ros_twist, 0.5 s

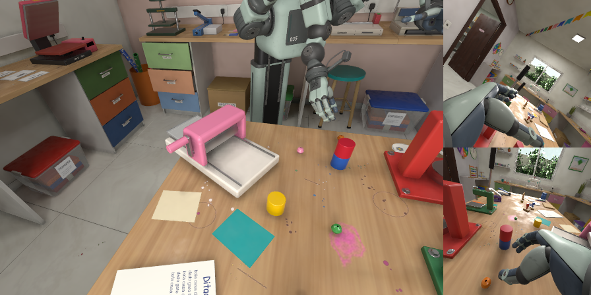R 516 -126 885, 49 35 -80, 60 -80 1, 45, tips 13 9 105, 20 67 105, 5 67 106, -9 34 55. L 510 97 1108, 7 -100 -2, -99 -7 -11, 81, tips 13 10 103, 18 -89 104, 3 -89 105, -11 -90 102. Camera 961 -601 1246, -75 20 -64, 31 95 -7

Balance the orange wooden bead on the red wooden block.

right_twist: {linear: {x: -0.009, y: 0.041, z: -0.076}, angular: {x: -0.02, y: 0.01, z: 0.08}}
right_gripper: {position: 0.043}
right_thumb: {thumb_x: 0.000, thumb_y: 0.003, thumb_z: 0.000}
right_index: {index_x: 0.001, index_y: 0.002, index_z: 0.000}
right_middle: {middle_x: 0.000, middle_y: 0.002, middle_z: 0.000}
right_ring: {ring_x: 0.002, ring_y: 0.000, ring_z: 0.000}
left_twist: {linear: {x: 0.001, y: 0.000, z: 0.000}, angular: {x: 0.00, y: 0.00, z: 0.00}}
left_gripper: {position: 0.081}
left_thumb: {thumb_x: 0.000, thumb_y: 0.000, thumb_z: 0.000}
left_index: {index_x: 0.000, index_y: 0.000, index_z: 0.000}
left_middle: {middle_x: 0.000, middle_y: 0.000, middle_z: 0.000}
left_ring: {ring_x: 0.000, ring_y: 0.000, ring_z: 0.000}
